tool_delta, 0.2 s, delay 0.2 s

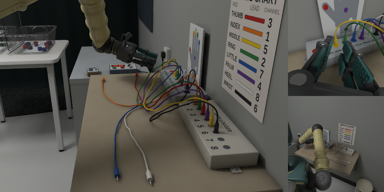R 32 315 1159, 93 28 -22, -31 32 -89, 23. Base. Camera 1219, 0 38 92, 100 0 0

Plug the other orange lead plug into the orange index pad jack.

R486514454490473523500 B500500500
